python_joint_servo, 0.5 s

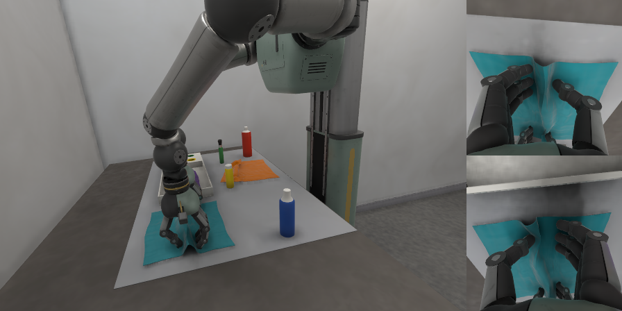R joints 78 -9 -114 65 -65 0 -14, 484 84 17, -2 -1 -100, -100 1 2, 32, tips 0 -24 143, 23 28 146, 0 26 145, -23 26 145. L joints 86 40 -124 95 -55 -5 -36, 485 260 17, -3 0 -100, 100 -1 -3, 31, tips 0 23 143, 23 -27 146, 0 -26 146, -23 -27 146. Torso joints 761. Base. Camera 458 780 394, -20 -93 -30, -97 23 -8
right.servo_j([1.360, -0.154, -1.996, 1.130, -1.139, -0.007, -0.237])
right.gripper.move(0.032)
right.move_thumb(0.000, -0.024, 0.143)
right.move_index(0.023, 0.028, 0.146)
right.move_middle(0.000, 0.026, 0.145)
right.move_ring(-0.023, 0.026, 0.145)
left.servo_j([1.507, 0.691, -2.170, 1.658, -0.953, -0.081, -0.631])
left.gripper.move(0.031)
left.move_thumb(0.000, 0.023, 0.143)
left.move_index(0.023, -0.027, 0.146)
left.move_middle(0.000, -0.026, 0.146)
left.move_ring(-0.023, -0.027, 0.146)
torso.move(0.761)
base.move(0.000, 0.000, 0.000)

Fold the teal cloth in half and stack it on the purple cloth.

right.servo_j([1.357, -0.164, -2.000, 1.099, -1.145, 0.023, -0.261])
right.gripper.move(0.023)
right.move_thumb(0.000, -0.019, 0.142)
right.move_index(0.023, 0.022, 0.146)
right.move_middle(0.000, 0.021, 0.145)
right.move_ring(-0.023, 0.021, 0.145)
left.servo_j([1.504, 0.678, -2.171, 1.638, -0.966, -0.060, -0.635])
left.gripper.move(0.025)
left.move_thumb(0.000, 0.019, 0.143)
left.move_index(0.023, -0.022, 0.146)
left.move_middle(0.000, -0.022, 0.146)
left.move_ring(-0.023, -0.022, 0.146)
